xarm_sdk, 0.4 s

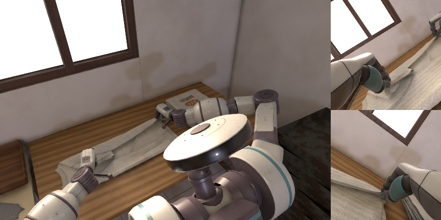R 871 -233 56, 55 0 -84, 84 0 55, 0, tips 20 48 154, 31 62 155, 5 60 154. L 710 243 73, 53 -12 -84, -82 19 -54, 0, tips 23 -49 153, 31 -62 155, 8 -59 154. Base. Camera -186 318 962, 71 -40 -58, -52 -86 -3
right.set_servo_cartesian([871.3, -232.7, 55.8, 146.9, -0.2, 90.1])
right.set_gripper_position(0)
right.move_thumb(20.4, 48.4, 154.0)
right.move_index(31.0, 61.9, 154.8)
right.move_middle(5.0, 60.1, 153.9)
left.set_servo_cartesian([709.8, 242.6, 73.2, -147.2, 0.2, -102.6])
left.set_gripper_position(0)
left.move_thumb(22.8, -49.1, 153.1)
left.move_index(31.3, -61.7, 154.6)
left.move_middle(7.8, -59.4, 153.6)
base.move(0.0, 0.0, 0.0)

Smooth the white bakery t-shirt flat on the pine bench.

right.set_servo_cartesian([871.6, -233.2, 55.3, 146.9, -0.1, 90.1])
right.set_gripper_position(2)
right.move_thumb(25.7, 84.1, 138.5)
right.move_index(28.1, 39.0, 144.1)
right.move_middle(6.5, 51.1, 148.7)
left.set_servo_cartesian([711.5, 242.7, 77.1, -147.7, 0.1, -102.6])
left.move_thumb(25.4, -81.7, 137.9)
left.move_index(28.0, -40.0, 144.0)
left.move_middle(6.7, -49.8, 148.6)
